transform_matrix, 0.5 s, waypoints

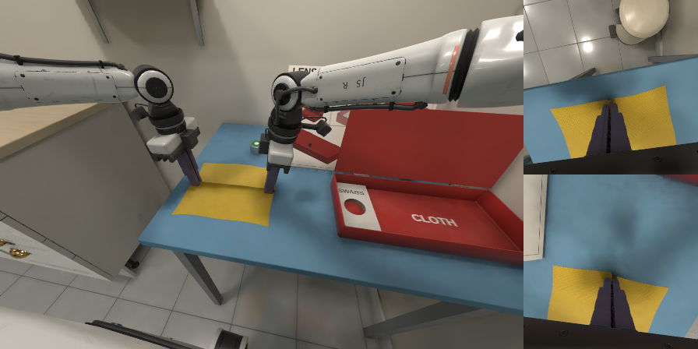R 479 74 21, -2 14 -99, -99 -15 0, 2. L 461 288 20, 0 -7 -100, 100 1 0, 2. Base. Camera 151 19 380, 71 16 -68, 22 -97 0
right matrix: 0.152 -0.988 -0.019 0.479 -0.978 -0.154 0.140 0.074 -0.141 -0.002 -0.990 0.021; gripper: 0.002
left matrix: -0.013 1.000 0.004 0.461 0.998 0.014 -0.067 0.288 -0.067 0.003 -0.998 0.020; gripper: 0.002
base: 0.000 0.000 0.000

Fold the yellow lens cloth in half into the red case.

right matrix: 0.152 -0.988 -0.019 0.480 -0.978 -0.154 0.138 0.073 -0.139 -0.002 -0.990 0.031; gripper: 0.001
left matrix: -0.013 1.000 0.003 0.462 0.998 0.013 -0.066 0.289 -0.066 0.003 -0.998 0.030; gripper: 0.001
